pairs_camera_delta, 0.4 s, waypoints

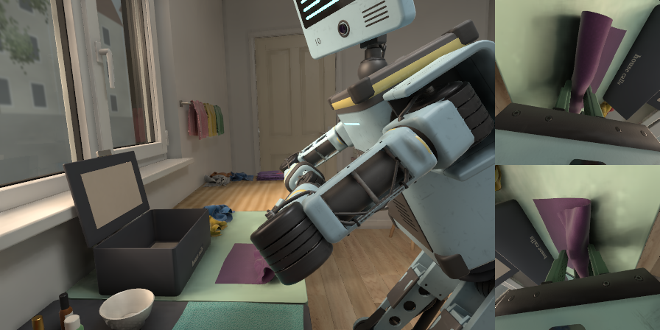R 73 229 877, -60 80 -7, 80 60 -1, 39. L 60 246 814, -56 75 36, -80 -60 2, 22. Base. Camera 389, -5 -99 -14

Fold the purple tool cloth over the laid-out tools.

R: position x=-7 y=+7 z=-2 rotation rx=-0.1 ry=+0.0 rz=+0.3 | L: position x=+0 y=+0 z=+0 rotation rx=-0.2 ry=+0.2 rz=-0.2 grip=-4 | base forward=+0 left=+0 turn_left=+0.0
